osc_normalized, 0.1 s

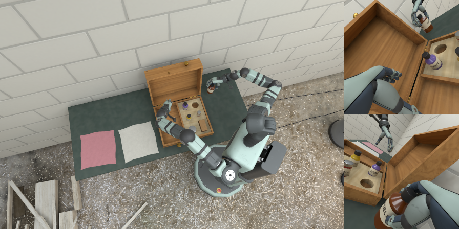R 434 -356 973, 16 35 -92, 89 35 28, 47, tips 12 8 104, 18 67 106, 4 68 105, -11 61 102. L 605 -24 1007, 5 -13 -99, -30 94 -14, 81, tips 13 10 103, 18 -89 104, 3 -89 105, -11 -90 102. Base. Camera 244 462 2484, 20 -29 -94, -84 -54 -1

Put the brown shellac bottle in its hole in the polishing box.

[-0.035, 0.134, 0.022, 0.001, 0.003, -0.034, 0.21, 0.000, 0.000, 0.000, 0.000, 0.000, 0.000, 0.000, 0.000, 0.000, 0.000, 0.000, 0.000, -0.003, 0.001, 0.002, 0.000, 0.000, 0.000, -1.00, 0.000, 0.000, 0.000, 0.000, 0.000, 0.000, 0.000, 0.000, 0.000, 0.000, 0.000, 0.000, 0.000, 0.000, 0.000]
